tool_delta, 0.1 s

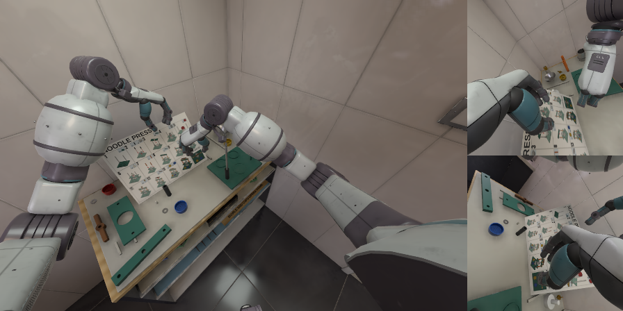R -165 495 515, -2 95 30, -99 2 -14, 37, tips 22 29 153, 34 87 155, 9 88 155. L -305 375 550, -1 100 -2, -49 -2 -87, 40, tips 21 -28 153, 33 -88 154, 9 -89 154. Base. Head -15 46. Camera 1540, 0 72 70, 100 0 0

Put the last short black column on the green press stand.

R534548516493494486501t500500500i500500500m500500500 L500500500500500500501t500500500i500501500m500500500
